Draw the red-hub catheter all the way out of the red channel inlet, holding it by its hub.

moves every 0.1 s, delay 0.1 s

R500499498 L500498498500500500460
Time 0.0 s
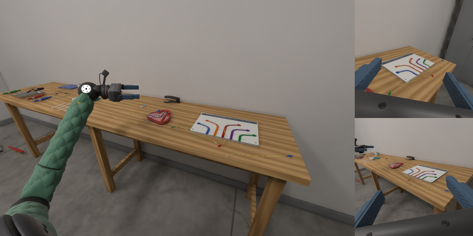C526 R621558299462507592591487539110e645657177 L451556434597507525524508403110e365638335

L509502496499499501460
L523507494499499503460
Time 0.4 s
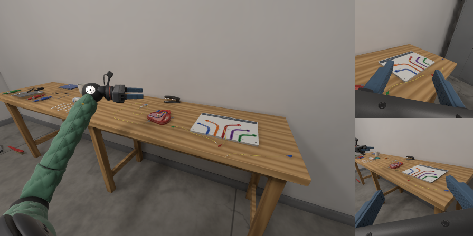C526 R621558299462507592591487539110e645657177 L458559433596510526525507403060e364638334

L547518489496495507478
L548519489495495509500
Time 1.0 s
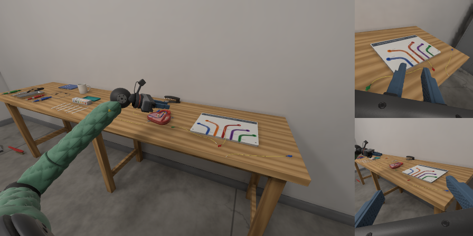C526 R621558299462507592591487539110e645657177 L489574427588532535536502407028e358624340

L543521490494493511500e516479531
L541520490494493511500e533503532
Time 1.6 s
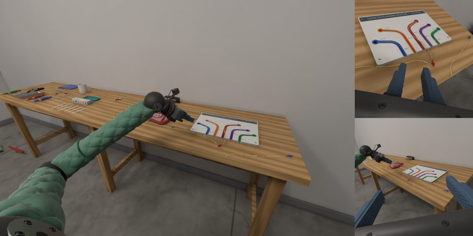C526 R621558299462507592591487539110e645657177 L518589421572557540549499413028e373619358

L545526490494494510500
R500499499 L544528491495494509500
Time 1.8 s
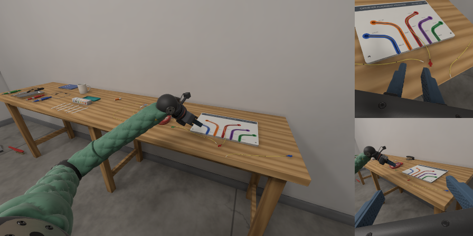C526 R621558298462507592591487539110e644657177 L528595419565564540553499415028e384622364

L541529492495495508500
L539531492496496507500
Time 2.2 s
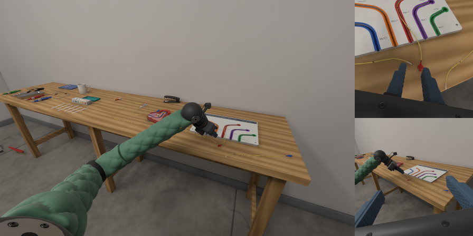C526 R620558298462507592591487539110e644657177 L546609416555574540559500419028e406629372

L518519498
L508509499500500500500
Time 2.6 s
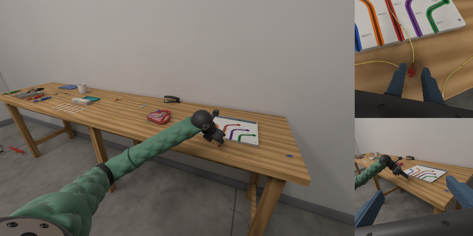C526 R620558298462507592591487539110e644657176 L552616416553575540560500420028e414633372

hold
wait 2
R499498499 L498498500
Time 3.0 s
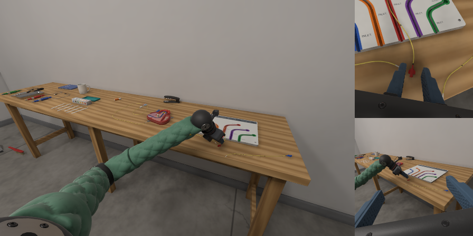C526 R620558298462507592591487539110e644657177 L552616416553575540560500420028e414633372

L497498499
L498498499
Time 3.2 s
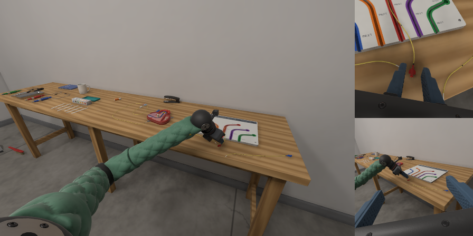C526 R620558298462507592591487539110e644657177 L552616416553575540560500420028e414633372

R499499499
hold
hold
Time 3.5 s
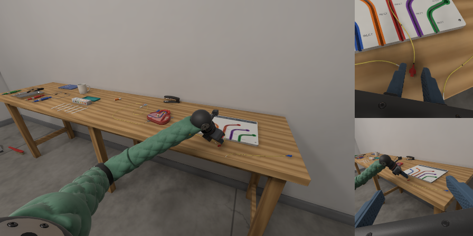C526 R620558298462507592591487539110e644657176 L552616416553575540560500420028e414633372

L501502501
L504509502500498500500
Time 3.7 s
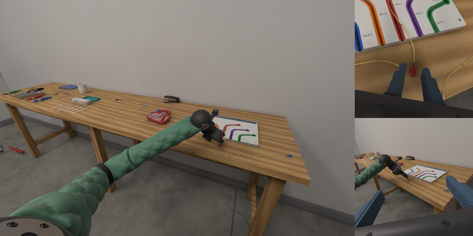C526 R620558298462507592591487539110e644657176 L552616416553575540560500420028e414633372

L505514503500497500500
L504514502500498500500
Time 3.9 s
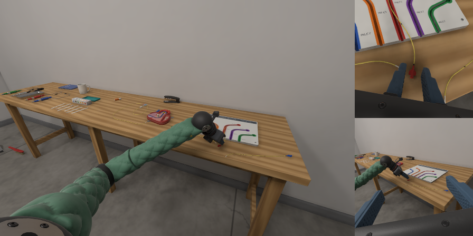C526 R620558298462507592591487539110e644657176 L553619416552575540561500421028e414634371

L502511500
L500507499500499500500
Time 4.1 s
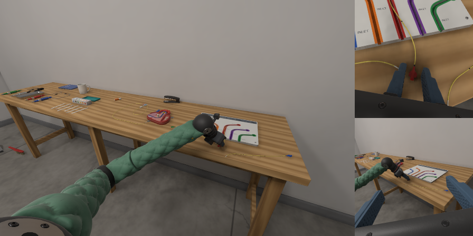C526 R620558298462507592591487539110e644657176 L554622417551575541562500422028e415635371

L499504500
hold
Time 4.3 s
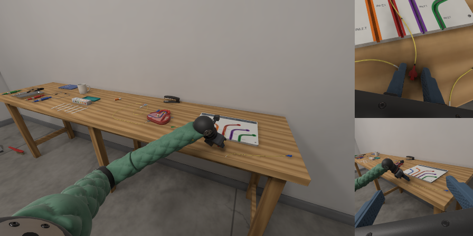C526 R620558298462507592591487539110e644657176 L554624417551575541563500422028e415636370

hold
hold
L499500500500500500472
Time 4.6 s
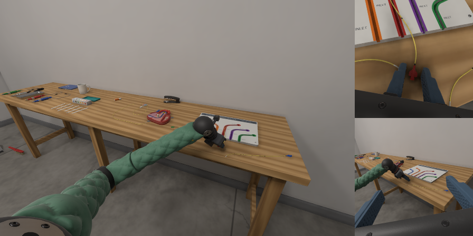C526 R620558298462507592591487539110e644657177 L554624417551575541563500422028e415636370

hold
hold
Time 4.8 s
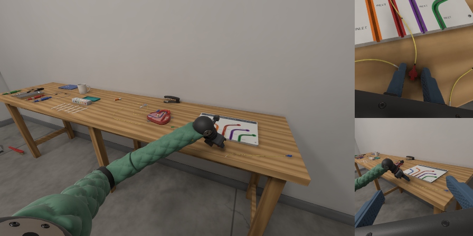C526 R620558298462507592591487539110e644657177 L554624417551575541563500422027e415636370

hold
L499499499
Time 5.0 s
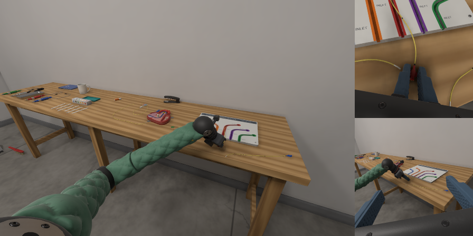C526 R620558298462507592591487539110e644657177 L554624417551575542563500422014e415636370

L499495498
L498491496
L497489494
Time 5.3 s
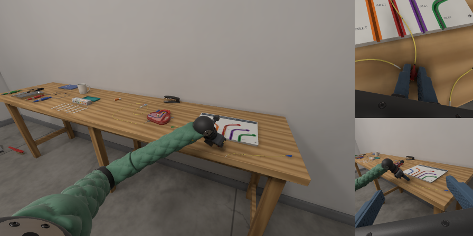C526 R620558298462507592591487539110e644657177 L554623417551575541563500422014e415636370

L496490493
hold
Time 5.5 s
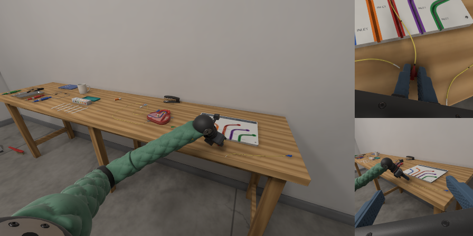C526 R620558298462507592591487539110e644657176 L554621416551575541563500422014e415635370

hold
L499499500
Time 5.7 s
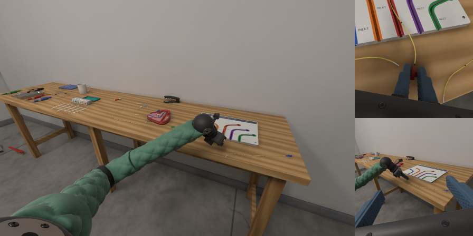C526 R620558298462507592591487539110e644657177 L553620415551575542563500422014e415635371

hold
L497498497500499500500
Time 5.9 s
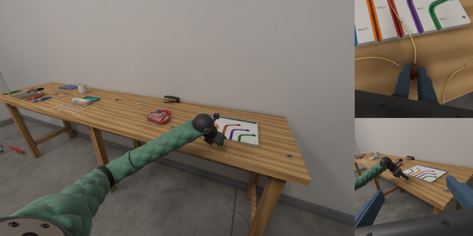C526 R620558298462507592591487539110e644657176 L553620415551575541563500422014e415635371

L493496488499494501500
L488495478498488502500
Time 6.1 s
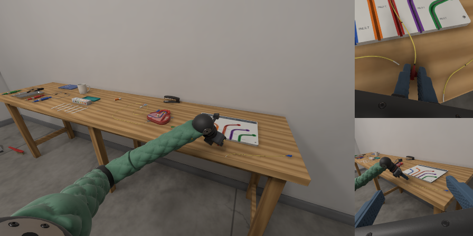C526 R620558298462507592591487539110e644657176 L552620414550576542564500423014e414635370

L484494471498485502500
L482493470498486502500
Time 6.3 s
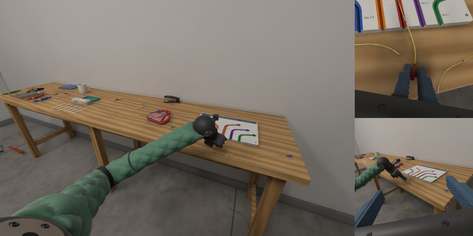C526 R620558298462507592591487539110e644657176 L550619408545577546572500430014e415636370

L480492470498490502500
L477491472497493502500e490492503
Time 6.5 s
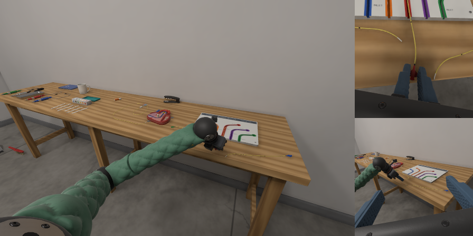C526 R620558298462507592591487539110e644657177 L546618402539578549578500438014e415637370

L473490477497498502500e477480506
L469488482498502502500e469479503
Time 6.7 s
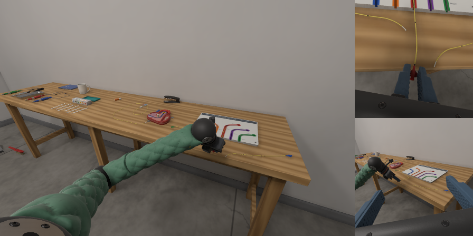C526 R620558298462507592591487539110e644657177 L541616396536579549581500441014e413635370

L466488488498505501500
L464487493499507501500
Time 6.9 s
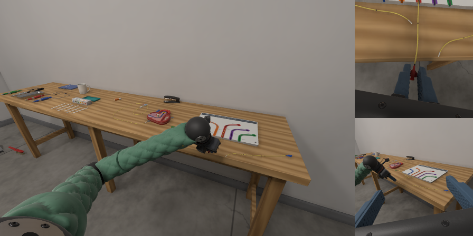C526 R620558298462507592591487539110e644657177 L534613393537580547579500439014e406631371

L460486499499510501500
L456487505499512500500
